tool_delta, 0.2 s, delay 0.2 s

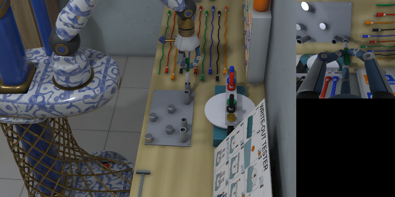R 66 1145 1403, 1 100 0, 61 0 79, 9, tips 0 -11 146, 13 7 146, -11 6 146. Base. Camera 1302, -5 68 73, 100 7 0

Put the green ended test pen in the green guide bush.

R465491464500501506491t500517490i478488485m522487484
